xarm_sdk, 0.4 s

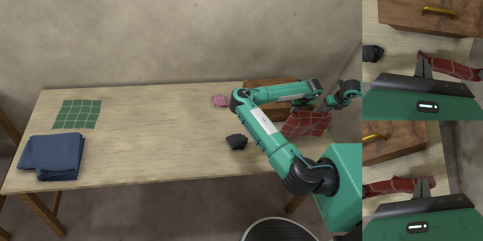R 587 -152 227, 26 0 -96, 0 -100 0, 2. L 591 32 226, 26 0 -97, 3 -100 1, 2. Base. Camera -351 712 1169, 67 -5 -74, -3 -100 3
right.set_servo_cartesian([587.1, -152.5, 227.1, -179.8, -15.3, 0.0])
right.set_gripper_position(12)
left.set_servo_cartesian([590.6, 31.9, 226.3, 179.5, -15.1, 1.6])
left.set_gripper_position(13)
base.move(0.0, 0.0, 0.0)

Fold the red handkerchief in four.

right.set_servo_cartesian([543.1, -152.4, 190.6, -179.7, -14.8, -0.1])
right.set_gripper_position(0)
left.set_servo_cartesian([546.2, 31.9, 190.2, 179.7, -14.6, 1.5])
left.set_gripper_position(0)
base.move(0.1, 0.2, 0.0)
